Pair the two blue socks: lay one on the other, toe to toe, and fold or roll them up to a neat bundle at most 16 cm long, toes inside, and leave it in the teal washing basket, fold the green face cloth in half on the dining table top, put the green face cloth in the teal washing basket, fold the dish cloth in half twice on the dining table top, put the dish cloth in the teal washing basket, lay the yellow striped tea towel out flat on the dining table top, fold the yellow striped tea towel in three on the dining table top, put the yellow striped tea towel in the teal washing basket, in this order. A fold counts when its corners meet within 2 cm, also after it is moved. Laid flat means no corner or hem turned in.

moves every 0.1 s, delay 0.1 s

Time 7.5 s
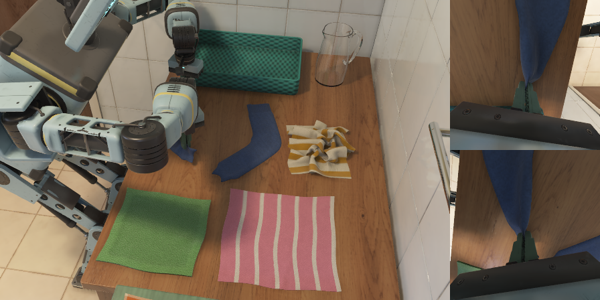C544 R469743508500600500590500544003e453673434 L465743579501600500407501537003e447690654

R517455502500509500500 L518453501500490500500
R520458503499510500500 L524457502500490501500
R525466505499513500500 L533466503500492501500
R530476507500516500500 L541475504500495500500
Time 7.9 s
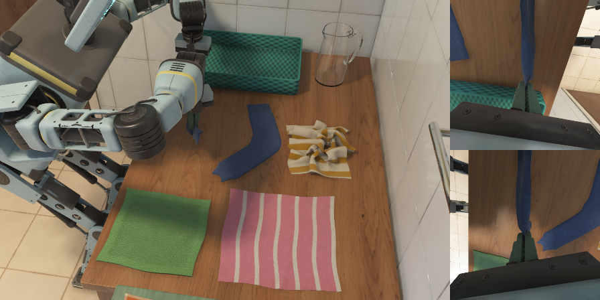C544 R476723509500600500595500531003e452663436 L473723579500600500403500523003e450682652

R532487509500517500500 L547486504500497499500
R533494510500517500500 L550493504500498499500e514497486
R533498510500516499500 L551498505500498499500e514496485
R533499510500516499500 L551499505500498499500e515498483
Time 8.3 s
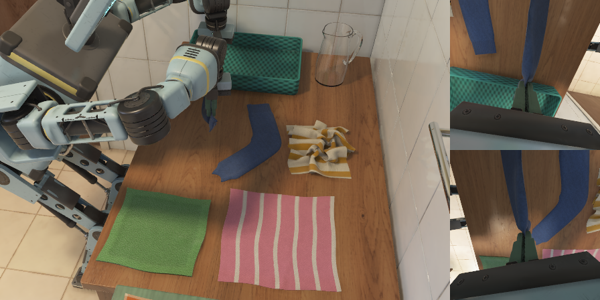C544 R490715512500600500600500506003e454661444 L493715581500600500401500517003e456679646

R533498510500516500500 L550498505500498499500e517496479
R533499510500516500500 L550499505501498499500
R533499510500516499500 L551500505501498499500
R531499509499516499500 L549501505500498500500
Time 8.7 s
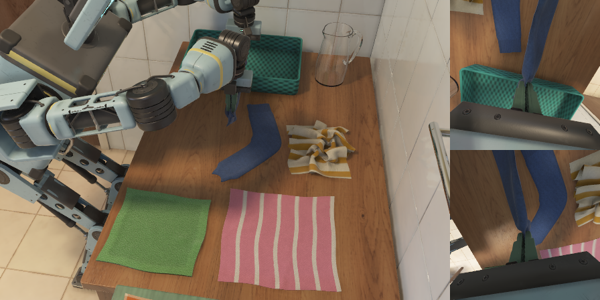C544 R505714517500600500598501481003e457662457 L515714583500600500401500514003e463678637

R526498508500513499500 L541499504500498499500
R520499506500510499500 L530499503
R511500503 L516500501
L506501501
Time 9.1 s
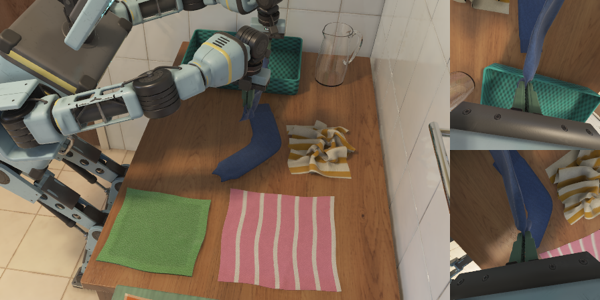C544 R516714520500600500592500462003e457665471 L533714585500600500401500512003e470677626

R500500500500500500500
hold
hold
hold
